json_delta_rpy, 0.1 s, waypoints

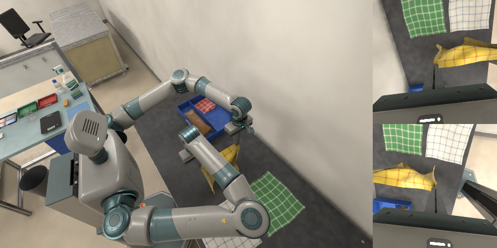R 421 -65 294, 5 1 -100, -98 -18 -6, 2. L 651 -26 296, 0 0 -100, -98 -18 0, 2. Base. Camera 320 -497 1150, 12 63 -77, 93 -35 -13

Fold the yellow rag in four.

{"right": {"position": {"x": -8.3, "y": 53.2, "z": -31.5}, "rotation": {"roll": 0.1, "pitch": -0.4, "yaw": -0.8}, "grip": 0.00}, "left": {"position": {"x": -8.2, "y": 53.0, "z": -31.9}, "rotation": {"roll": 0.2, "pitch": 0.1, "yaw": -0.7}, "grip": 0.00}, "base": {"forward": 0.4, "left": -0.7, "turn_left": 0.0}}
